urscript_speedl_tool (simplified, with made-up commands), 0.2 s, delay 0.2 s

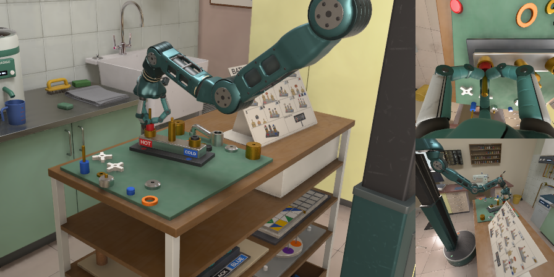R -166 473 1368, -1 100 1, 55 1 -84, 4, tips 0 -10 134, 10 6 134, -9 5 135. Base. Camera 568, 1 35 94, 100 -4 0

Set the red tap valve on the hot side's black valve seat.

speedl(in_tool([-0.001, 0.002, -0.048, 0.00, 0.00, 0.00]), a=5)
rq_move(238)
set_thumb([0.000, -0.016, 0.001])
set_index([0.006, 0.000, 0.001])
set_middle([-0.006, 0.001, 0.001])
set_base([0.000, 0.000, 0.00])
